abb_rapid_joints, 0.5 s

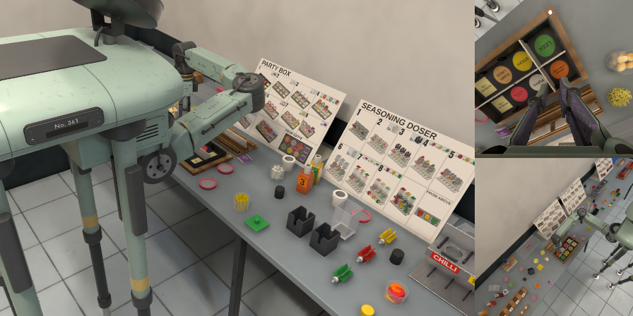R joints 3 103 -89 94 -77 90 -56, 602 378 97, -1 0 -100, 53 84 0, 20. Torso joints 614. Base. Camera -188 -750 819, 58 60 -55, 75 -66 7
MoveAbsJ [2.9,102.6,-88.6,94.2,-77.0,90.5,-56.1], vmax, fine, tool0;
g_MoveTo 20.0;
Set_torso [614.2];
Set_base [0.0,0.0,0.0];

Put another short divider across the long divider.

MoveAbsJ [1.0,103.2,-91.0,86.0,-76.9,89.9,-40.8], vmax, fine, tool0;
Set_base [-0.1,0.0,0.0];
